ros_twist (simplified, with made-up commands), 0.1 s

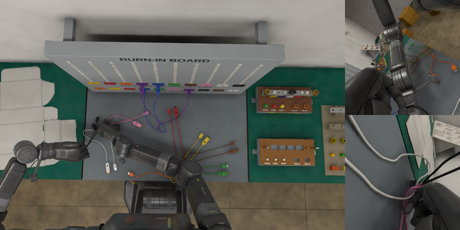R 420 234 4, 61 -2 -79, 5 100 2, 15, tips 17 27 106, 17 70 109, 6 43 74, -10 40 66, -21 39 60. L 291 288 215, 21 -27 -94, 22 95 -22, 0, tips 17 -41 108, 19 -51 109, 7 -45 63, -10 -43 56, -22 -42 51. Base. Camera 308 -67 1275, 13 -1 -99, 1 -100 1

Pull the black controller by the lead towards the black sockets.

right_twist: {linear: {x: 0.004, y: 0.004, z: -0.003}, angular: {x: 0.00, y: 0.00, z: 0.00}}
right_gripper: {position: 0.018}
right_thumb: {thumb_x: 0.000, thumb_y: 0.000, thumb_z: 0.000}
right_index: {index_x: 0.000, index_y: 0.000, index_z: 0.000}
right_middle: {middle_x: 0.000, middle_y: 0.000, middle_z: 0.000}
right_ring: {ring_x: 0.000, ring_y: 0.000, ring_z: 0.000}
right_little: {little_x: 0.000, little_y: 0.000, little_z: 0.000}
left_twist: {linear: {x: -0.047, y: 0.001, z: 0.223}, angular: {x: -0.28, y: 0.03, z: 0.01}}
left_gripper: {position: 0.000}
left_thumb: {thumb_x: 0.001, thumb_y: -0.011, thumb_z: -0.011}
left_index: {index_x: 0.002, index_y: 0.007, index_z: -0.013}
left_middle: {middle_x: 0.000, middle_y: 0.000, middle_z: 0.000}
left_ring: {ring_x: 0.000, ring_y: 0.000, ring_z: 0.000}
left_little: {little_x: 0.000, little_y: 0.000, little_z: 0.000}
cmd_vel: {linear: {x: 0.000, y: 0.000}, angular: {z: 0.00}}
